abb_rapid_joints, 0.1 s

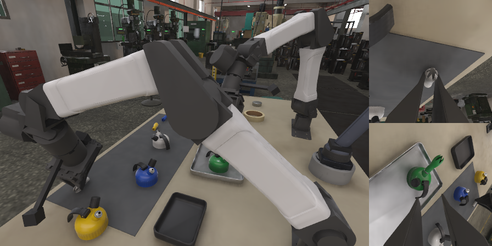R joints 45 10 104 32 65 60, 280 69 128, 6 66 -75, 11 74 66, 33. L joints -14 49 58 60 62 -87, 576 385 19, 30 -41 -86, 94 28 19, 16. Camera 178 583 363, 41 -81 -43, -89 -46 1
T_ROB_R: MoveAbsJ [44.8,10.4,103.9,31.6,65.0,60.5], vmax, fine, tool0;
T_ROB_R: g_MoveTo 32.5;
T_ROB_L: MoveAbsJ [-13.9,49.4,58.0,60.3,61.9,-86.8], vmax, fine, tool0;
T_ROB_L: g_MoveTo 16.3;

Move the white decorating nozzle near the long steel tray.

T_ROB_R: MoveAbsJ [41.7,8.8,106.2,33.4,63.4,56.9], vmax, fine, tool0;
T_ROB_L: MoveAbsJ [-13.7,49.4,55.3,63.6,62.7,-85.2], vmax, fine, tool0;
T_ROB_L: g_MoveTo 6.3;
